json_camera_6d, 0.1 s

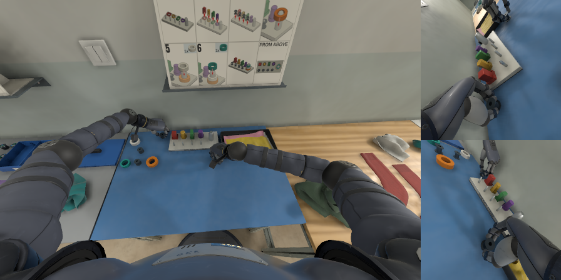R 31 101 724, 0 62 79, -56 -65 51, 25, tips 15 27 124, 24 67 126, 6 68 125, -10 41 64, -21 39 58. L -282 -30 828, -5 42 91, -98 16 -13, 11, tips 15 -32 124, 24 -59 125, 7 -57 125, -10 -43 56, -22 -42 51. Base. Head 0 52. Camera 658, 0 -62 -79
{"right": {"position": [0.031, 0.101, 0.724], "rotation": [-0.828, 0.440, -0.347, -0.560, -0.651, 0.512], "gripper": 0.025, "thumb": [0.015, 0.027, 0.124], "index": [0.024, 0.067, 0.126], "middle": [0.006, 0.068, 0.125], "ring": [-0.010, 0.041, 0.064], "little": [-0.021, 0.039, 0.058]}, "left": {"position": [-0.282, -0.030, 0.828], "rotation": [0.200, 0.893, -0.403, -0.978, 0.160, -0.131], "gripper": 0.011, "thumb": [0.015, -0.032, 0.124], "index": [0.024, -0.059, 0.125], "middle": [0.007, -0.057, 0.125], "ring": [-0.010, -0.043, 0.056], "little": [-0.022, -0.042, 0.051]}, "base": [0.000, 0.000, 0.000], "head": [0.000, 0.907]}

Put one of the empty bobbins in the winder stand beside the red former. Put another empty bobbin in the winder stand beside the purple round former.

{"right": {"position": [0.031, 0.101, 0.724], "rotation": [-0.828, 0.440, -0.347, -0.560, -0.651, 0.512], "gripper": 0.033, "thumb": [0.015, 0.025, 0.124], "index": [0.024, 0.070, 0.126], "middle": [0.006, 0.069, 0.125], "ring": [-0.010, 0.040, 0.066], "little": [-0.021, 0.039, 0.059]}, "left": {"position": [-0.282, -0.032, 0.824], "rotation": [0.200, 0.893, -0.403, -0.978, 0.160, -0.131], "gripper": 0.000, "thumb": [0.016, -0.039, 0.122], "index": [0.023, -0.054, 0.124], "middle": [0.006, -0.055, 0.124], "ring": [-0.010, -0.042, 0.056], "little": [-0.021, -0.041, 0.052]}, "base": [0.000, 0.000, 0.000], "head": [0.001, 0.907]}
